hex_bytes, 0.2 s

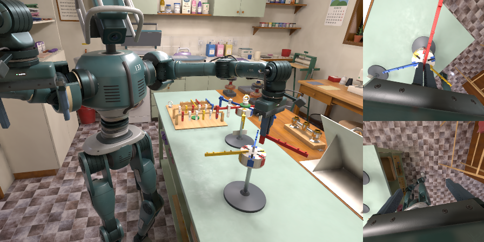R -323 221 455, 0 100 1, -92 0 -38, 110. L 295 357 669, 0 100 1, -80 1 -60, 5. Base. Camera 1511, 1 44 90, 100 -3 0

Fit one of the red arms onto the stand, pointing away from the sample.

800800800800800800000800800800800800800FFF7FC8047D8
